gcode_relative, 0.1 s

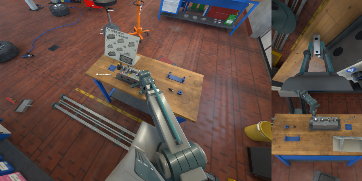R 415 336 39, 0 0 -100, 73 69 0, 20. Base. Head 27 60. Camera 15 201 777, 45 23 -87, 46 -89 0

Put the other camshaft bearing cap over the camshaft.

G91 G1 X0.2 Y0.1 Z21.6 A-0.2 B0.3 C2.8 S9.8
